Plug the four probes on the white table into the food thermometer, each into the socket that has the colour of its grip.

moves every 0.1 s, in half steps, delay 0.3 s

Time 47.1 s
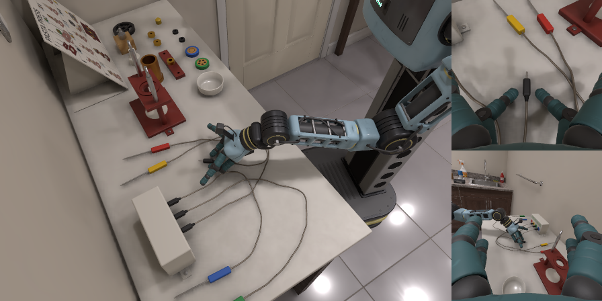C557 R478601460509507401403480489112t519434631i519566631m481566631r481434631e543629517 L478681369421562505507500600112t519592615i519408615m481480631r481520631e597660369

Lm500520490r500480490
Lm500519490r500481490
hold
Lm500519490r500481490
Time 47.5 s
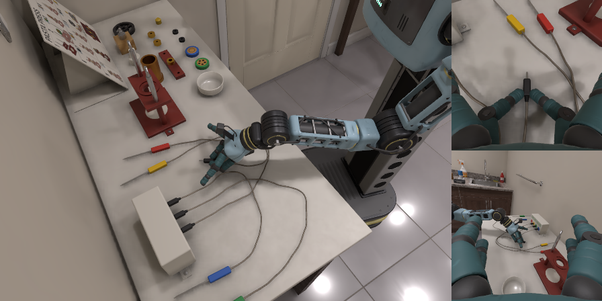C557 R478601460509507401403480489112t519434631i519566631m481566631r481434631e543629517 L478681369421562505507500600112t519592615i519408615m481489629r481512629e597660369

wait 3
L503478492500490500500
L504458480500478500500
L505440452501468501500e485496516
L505436422501462501500e481494506
L506442394500458500500e476492495
L507454377500456500500
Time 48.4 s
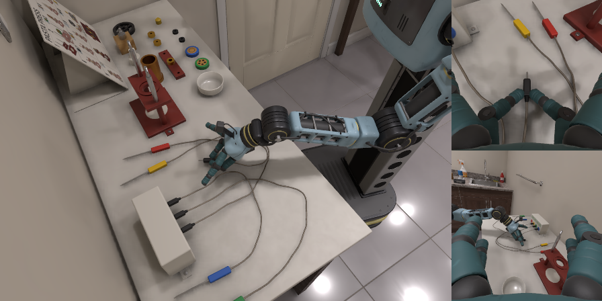C557 R478601460509507401403480489112t519434631i519566631m481566631r481434631e543629517 L478677367421562500500500600112t519592615i519408615m481489629r481512629e597659371

L507468369500456500500
L506480367500458500500
L505492366500460500500
L502502366499464501500
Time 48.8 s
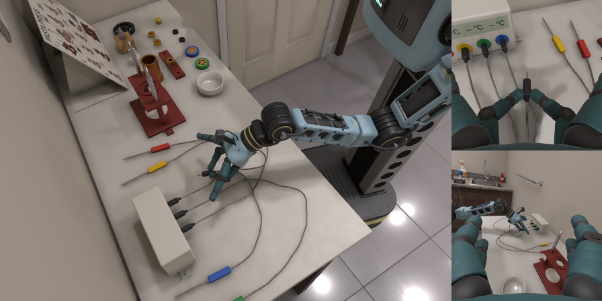C557 R478601460509507401403480489112t519434631i519566631m481566631r481434631e543629517 L479668348424562481476500597112t519592615i519408615m481489629r481512629e594658371

L499514374499472501500e474484456
L497524389500482500500
L492530418
L493530444500496500500
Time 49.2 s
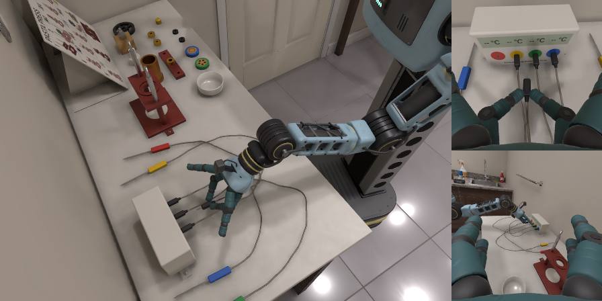C557 R478601460509507401403480489112t519434631i519566631m481566631r481434631e543629517 L479667325430562465455499589112t519592615i519408615m481489629r481512629e589656367

L494522473
L498510489
hold
hold
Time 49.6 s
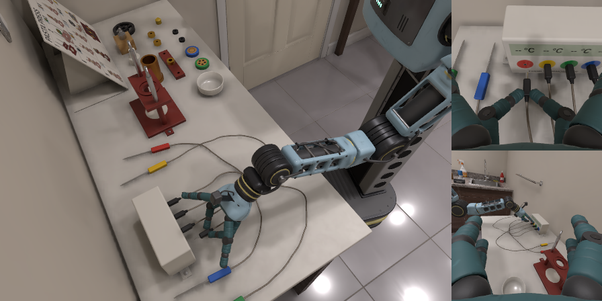C557 R478601460509507401403480489112t519434631i519566631m481566631r481434631e543629517 L478672312432562461450499586112t519592615i519408615m481489629r481512629e586654360

hold
L496498496
L490498492
L486498491
L486498491
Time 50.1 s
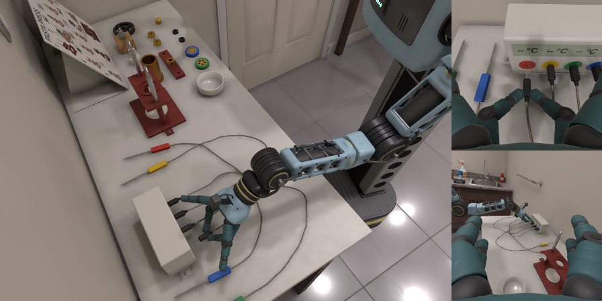C557 R478601460509507401403480489112t519434631i519566631m481566631r481434631e543629517 L478673311432562460449500586112t519592615i519408615m481489629r481512629e586654360

L488498490
L489500491
hold
hold
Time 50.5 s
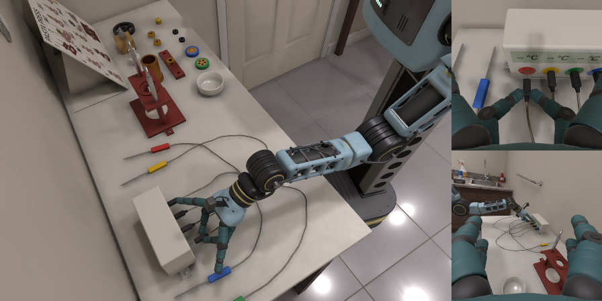C557 R478601460509507401403480489112t519434631i519566631m481566631r481434631e543629517 L475672310432562460449500586112t519592615i519408615m481489629r481512629e583652359

hold
hold
L495502494
L489502491
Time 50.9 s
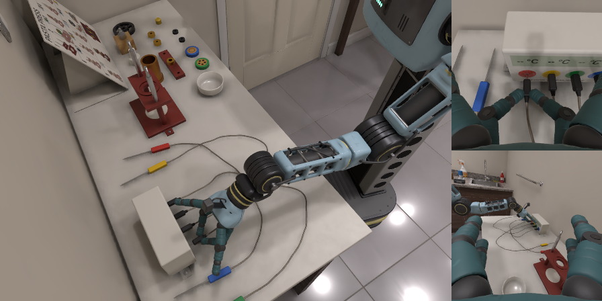C557 R478601460509507401403480489112t519434631i519566631m481566631r481434631e543629517 L474672309432562461449500586112t519592615i519408615m481489629r481511629e582651358

L486504491
L485506489
L489504491499500501500
hold
hold
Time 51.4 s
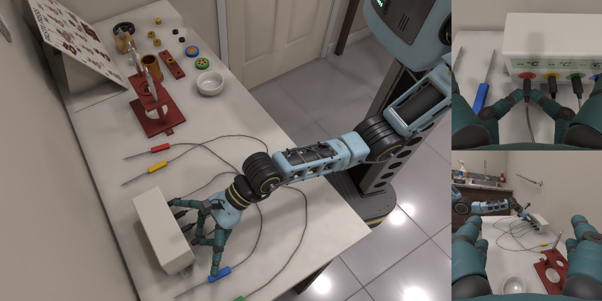C557 R478601460509507401403480489112t519434631i519566631m481566631r481434631e543629517 L473673308432562461450500586112t519592615i519408615m481489629r481511629e581650357

hold
L499500496
L504498499
hold
